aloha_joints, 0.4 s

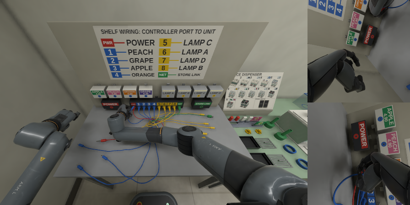R joints 56 -2 -80 63 -8 -76 52, 604 154 62, 48 -47 -75, 82 53 19, 0, tips 16 39 107, 24 47 108, 6 44 69, -13 41 60. L joints -25 40 8 136 9 -59 -2, 460 439 163, 29 52 -81, -95 26 -18, 16, tips 18 -24 108, 26 -69 109, 6 -44 75, -13 -41 67. Torso joints 704. Base. Camera 132 -2 622, 71 -2 -70, -3 -100 0
[-0.435, 0.705, 0.142, 2.382, 0.157, -1.036, -0.029, 0.17, 0.018, -0.024, 0.108, 0.026, -0.069, 0.109, 0.006, -0.044, 0.075, -0.013, -0.041, 0.067, 0.985, -0.034, -1.402, 1.098, -0.132, -1.323, 0.906, 0.00, 0.016, 0.039, 0.107, 0.024, 0.047, 0.108, 0.006, 0.044, 0.069, -0.013, 0.041, 0.060, 0.704, 0.000, 0.000, 0.000]

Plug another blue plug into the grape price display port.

[-0.435, 0.706, 0.144, 2.383, 0.160, -1.038, -0.029, 0.17, 0.018, -0.024, 0.108, 0.026, -0.069, 0.109, 0.006, -0.044, 0.075, -0.013, -0.041, 0.066, 1.006, -0.013, -1.405, 1.151, -0.105, -1.359, 0.900, 0.00, 0.022, 0.058, 0.095, 0.023, 0.030, 0.093, 0.006, 0.044, 0.064, -0.013, 0.042, 0.057, 0.703, 0.000, 0.000, 0.000]
